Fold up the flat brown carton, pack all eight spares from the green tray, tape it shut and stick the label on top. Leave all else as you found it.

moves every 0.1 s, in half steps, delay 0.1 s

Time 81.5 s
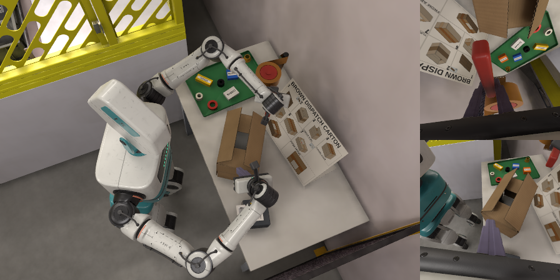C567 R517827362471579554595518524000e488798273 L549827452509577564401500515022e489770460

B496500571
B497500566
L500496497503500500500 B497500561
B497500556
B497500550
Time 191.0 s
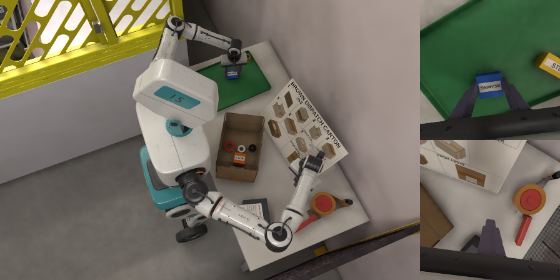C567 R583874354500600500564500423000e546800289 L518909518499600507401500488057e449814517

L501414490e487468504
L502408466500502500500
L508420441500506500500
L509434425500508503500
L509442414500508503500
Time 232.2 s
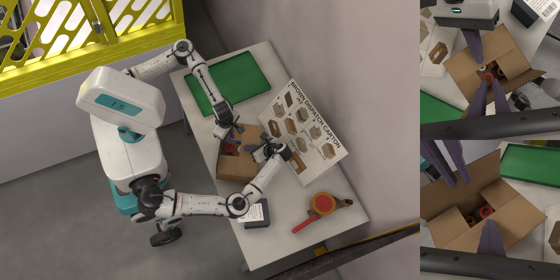C567 R530885402451578539577518562000e513823320 L510861403519598497441509419000e463792472

L462490491505528483500
L455502495505530480500
L452510498505530480500e482492524
L453514496507528482500e486490517
L459522496505526483500
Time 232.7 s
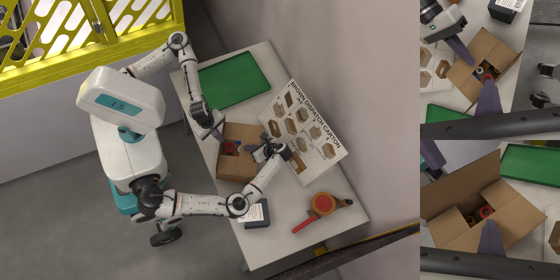C567 R530885402451578538577518562000e513823320 L498859401536593495424526440000e458789478

L469552498503516489500
L486576497501506496500
L517554494
L542520494
L548508494
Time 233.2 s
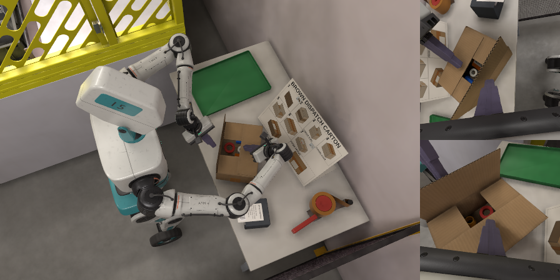C567 R530885402451578538577518562000e513823320 L496872399542590493421533449000e460796477

L544510495
L545518497
L548526497500500500500
L551532497
L554534494e515516476
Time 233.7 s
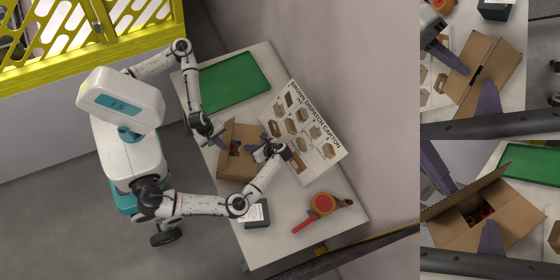C567 R530885402452578539577517562000e513823320 L507875398541591492420532449000e463800474

L561528492
L564524492
L544530492
L525536494
L514526497
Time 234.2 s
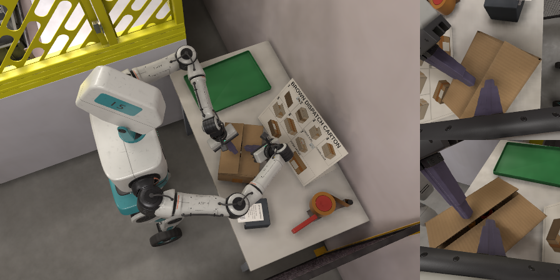C567 R531885402452579539577517561000e513822320 L519883395541591493420532449000e466804468

L507512499
hold
hold
R503488497 L490464502
R508466497 L475422503e489452517
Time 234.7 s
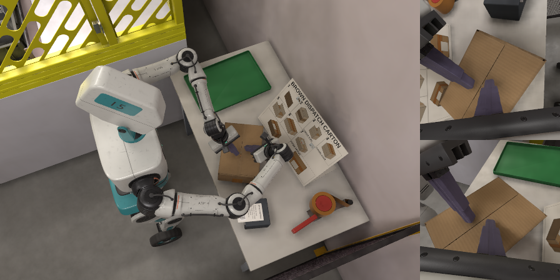C567 R531884402452579538577517561000e513821320 L519882395542591493420532449000e466803469

R516454496 L462408505e485440519
R516452496 L462408508501500501500
R514450497 L449428520507502507500
R513450498 L435452535513502513514
R510450501 L423476548521502518508
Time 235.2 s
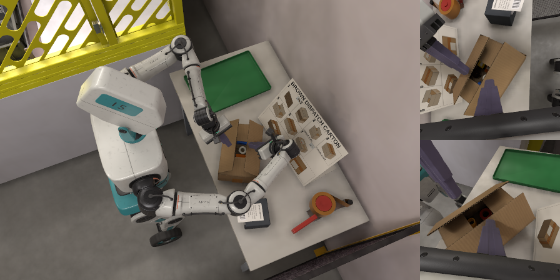C567 R535870401452579538577518561000e515815322 L506861400538593497419531451000e461789474

R504452501 L417494559526504522510
R494456503 L426502573527504524500e483474514
R484460504 L436504586529504525515
R476464507 L453502597527504524500
R470466510 L470504605526504522520
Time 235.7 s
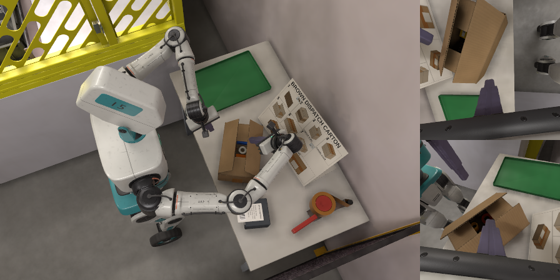C567 R532858402452579538577518561000e515810320 L488861421518596519411525462000e456784479

R463470512 L484504608523502520500
R456476513 L494502609521502518505
R456478513 L506502606521502518500e476496524
R456478513 L517502603523502520500
R456478513 L530502601523504520500
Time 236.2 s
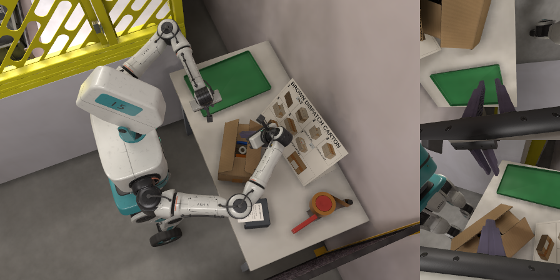C567 R521851405452579538577517561000e515808316 L488861450502593538406515468025e449784488

R455478512 L539502597523504520503
R456478513 L552500590526504519500
R456478513 L562500583526504519500
R455476512 L566500581524504518500e536508460
R458478512 L562500574521504515500
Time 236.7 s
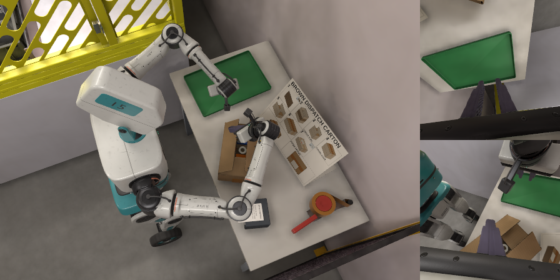C567 R509845409452579538577518561000e515806314 L502862475485581557404502473028e455787482

R473486507 L539498543514504508500
L514498514507502501505
L503500500
hold
hold
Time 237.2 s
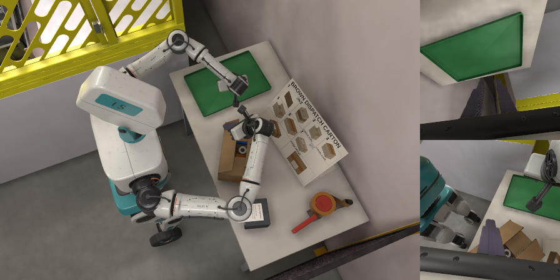C567 R505843410452579538577518561000e515805314 L507862481483576562403500474029e458788478

hold
L501500499499500499497
hold
L500500500
hold
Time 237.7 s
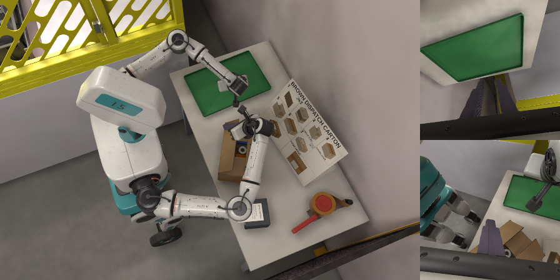C567 R505843410452579538577518561000e515805314 L507862481483577562403500474030e458788478

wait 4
L503500500
hold
L500502500
hold
hold
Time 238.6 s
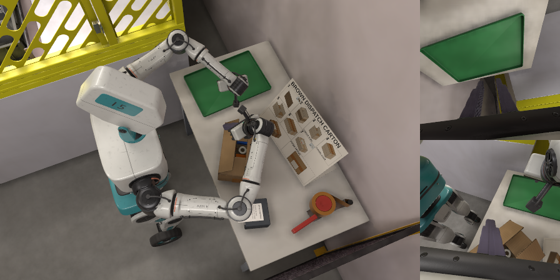C567 R505843410452579538577518561000e515805314 L507862481483577562403500474030e458788478

B501500496
B501500489
B502500480
B503500473
R501500499 L503498497 B504500465
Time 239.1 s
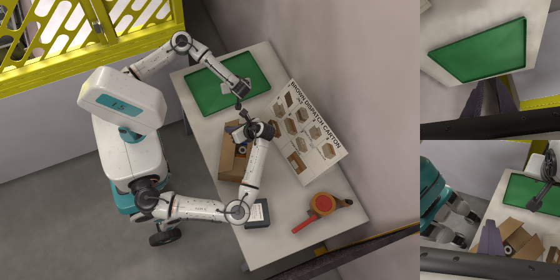C567 R508843404454579541580518557000e512805308 L514862475487577563402500479030e465788476

B504500458
B505500452
B506499446
L500502500500502500500 B507499440
B507500435
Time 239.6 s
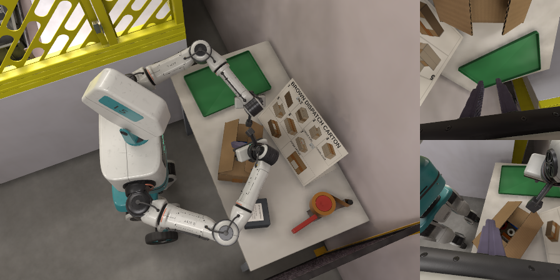C567 R515843384463579549590518540000e500805289 L535862453500577564400500499030e486788462

B507500430
R499500499 L500498500 B508500426
B509499424
L500500497 B509499422
B508499420
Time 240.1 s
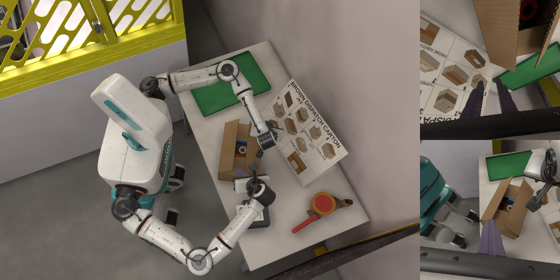C567 R518843353478579557598518513000e477805267 L557862413518577561404500528030e513788436

B508499419
L500500500 B509500419
B509500420
B508499422
B508499425
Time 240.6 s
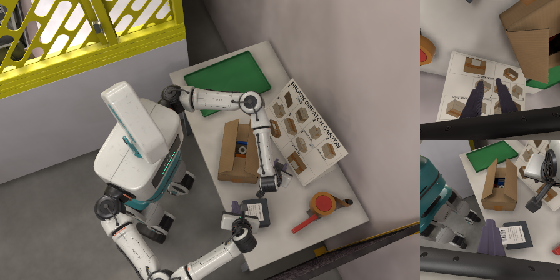C567 R511843321497579561597518482000e445805251 L566862365536577553417500556030e531788401

B508500428
B507500432
B507499437
B506499442
R500500500 L500500500 B506500448
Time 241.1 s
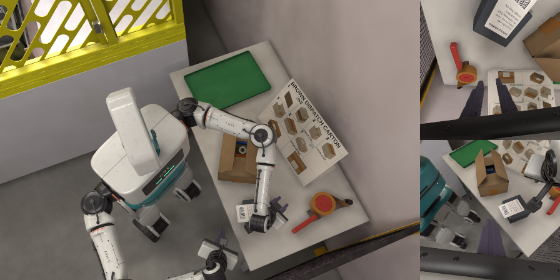C567 R497843296513579560589518458000e416805245 L562862325548577542434500576030e538788369

L500500503 B505500454
B504500461
L501500501 B503500468
R501500501 B503500476
L501500501 B502500483
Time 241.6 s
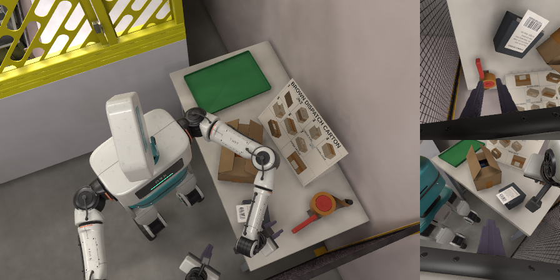C567 R488843285521579558582518446000e400805246 L556862305554577535446500584030e538788351

L503500503 B501500491
hold
hold
hold
hold
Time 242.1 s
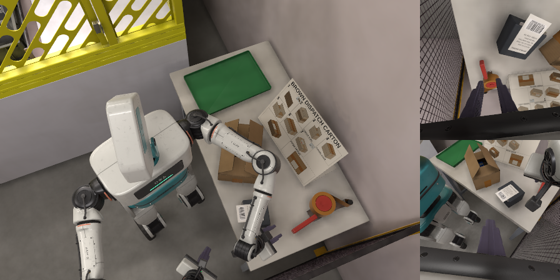C567 R487843284522579557581518445000e399805246 L556862303554577534447500585030e538788349

hold
L533526512500500500504
L567550526500500500509
L580562533
L578560529500500500515
L577558527e519526524
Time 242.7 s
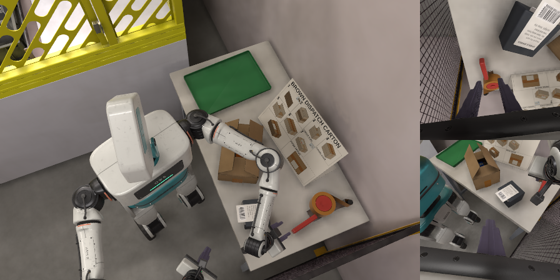C567 R487843284522579557581518445000e398805246 L569872308554577534447500585046e544795355

L575558529499500499504
L577558530
L577558530
L575558529
L571552527
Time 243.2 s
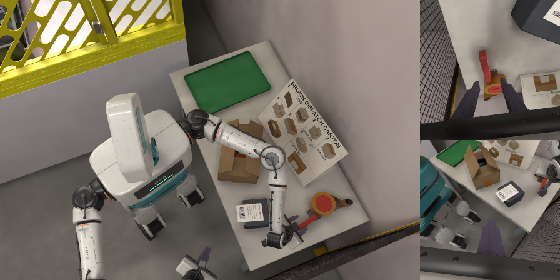C567 R487843284522579557581518444000e398805246 L591889317554577534447500585050e548804361

L543532516
L513510504500502500504
hold
hold
L500500500499500499497
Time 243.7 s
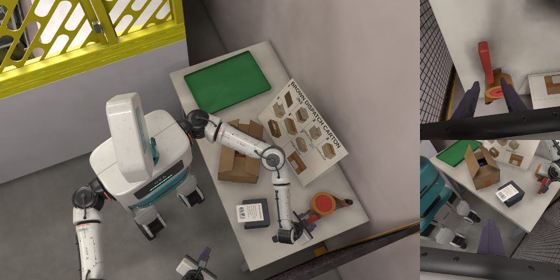C567 R487843284522579557581518444000e398805246 L598894320554577534447500585054e548807362

hold
hold
hold
L514530505
L527556515
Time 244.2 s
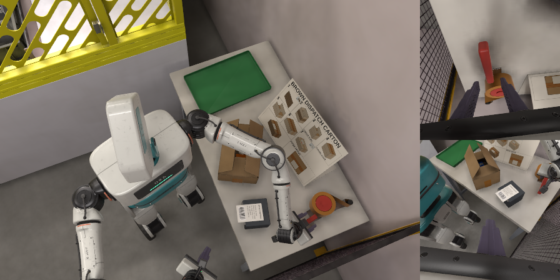C567 R487843284522579557581518445000e398805246 L599895320555577533447501585051e548809362

L529556519
L524538515500502500500
L520532511
L520530511
L513518507
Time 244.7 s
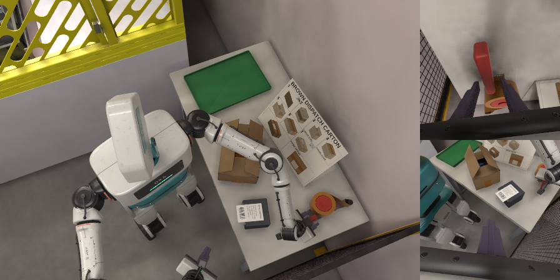C567 R487843284522579557581518445000e398805246 L606908324555577534448500585051e547817361

hold
hold
L500498500500500500483
L500500500
hold
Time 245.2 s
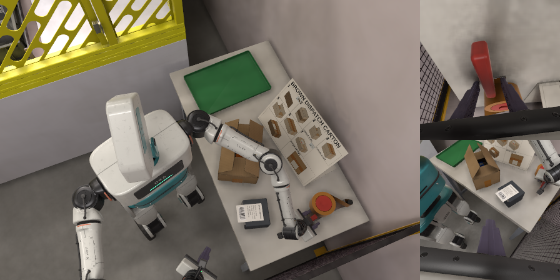C567 R487843284522579557581518445000e398805246 L607909325555577534448500585043e547818362

hold
L500500500500500500483
hold
hold
hold
L501500499500500500490
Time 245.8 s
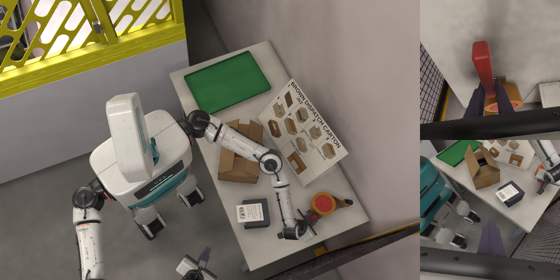C567 R487843284522579557581518445000e398805246 L607909325555577534448500585022e547818361

L501500499500500500490
L500498500500500500490
L500488500
L500474500
L500452500
